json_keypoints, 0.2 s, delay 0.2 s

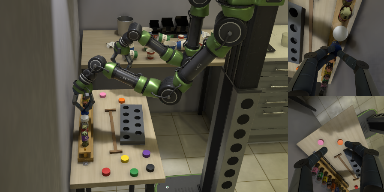R 446 -297 1073, 0 0 -100, -90 44 0, 43, tips 0 -31 146, 12 30 146, -12 30 146. L 651 41 1044, 0 0 -100, 99 17 0, 5, tips 0 12 145, 12 -11 147, -12 -10 146. Base. Camera 591 1386 1984, -14 -83 -54, -99 13 4
{"right": {"points": [446.7, -296.9, 1192.5, 474.6, -311.1, 1072.4, 417.7, -282.9, 1072.6], "thumb": [0.0, -30.8, 145.6], "index": [11.5, 29.9, 146.3], "middle": [-11.5, 29.7, 146.3]}, "left": {"points": [651.4, 41.2, 1164.0, 663.3, 43.1, 1044.0, 638.7, 39.0, 1044.0], "thumb": [0.0, 11.6, 145.3], "index": [11.5, -10.6, 146.7], "middle": [-11.5, -10.5, 146.5]}, "base": [0.0, 0.0, 0.000]}

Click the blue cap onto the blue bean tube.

{"right": {"points": [446.1, -296.9, 1192.8, 474.0, -311.1, 1072.7, 417.0, -282.8, 1073.0], "thumb": [0.0, -31.2, 145.4], "index": [11.5, 30.0, 146.2], "middle": [-11.5, 29.8, 146.3]}, "left": {"points": [650.1, 41.6, 1141.2, 662.4, 43.5, 1021.2, 636.9, 39.2, 1021.3], "thumb": [0.0, 12.1, 145.5], "index": [11.5, -11.1, 147.0], "middle": [-11.5, -10.9, 147.1]}}
